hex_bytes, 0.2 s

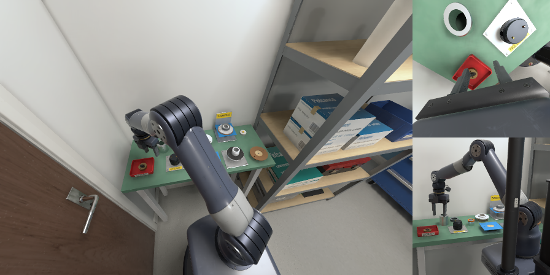R -289 584 448, 0 100 0, 93 0 -37, 56. Base. Camera 692, 0 72 69, 100 0 0

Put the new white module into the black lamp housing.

9AA99B74C8027FE8257E6800800800
